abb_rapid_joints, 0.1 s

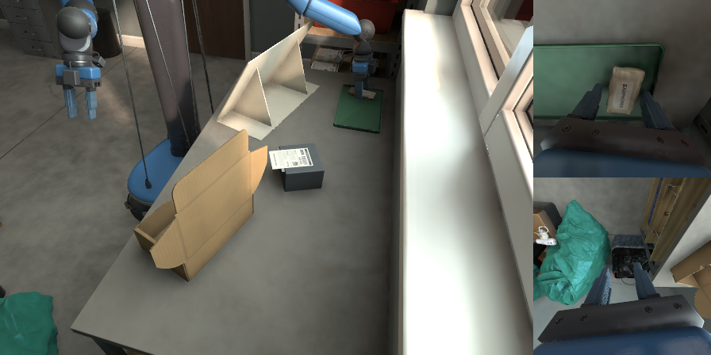R joints -19 5 106 -14 -90 22, 531 -116 194, 41 -11 -90, 12 99 -7, 40. L joints 80 36 32 4 -59 -23, 186 768 28, 8 15 -99, -86 51 1, 68. Torso joints 766. Base. Camera 1347 328 738, -71 5 -71, 6 100 0
T_ROB_R: MoveAbsJ [-19.1,5.3,106.4,-13.9,-90.2,22.3], vmax, fine, tool0;
T_ROB_R: g_MoveTo 40.5;
T_ROB_L: MoveAbsJ [80.4,36.4,31.9,3.8,-58.9,-22.8], vmax, fine, tool0;
T_ROB_L: g_MoveTo 68.4;
Set_torso [766.3];
Set_base [0.0,0.0,0.0];

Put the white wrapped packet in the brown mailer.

T_ROB_L: MoveAbsJ [80.4,37.3,29.3,3.8,-57.2,-22.9], vmax, fine, tool0;
Set_base [0.1,-0.1,0.0];
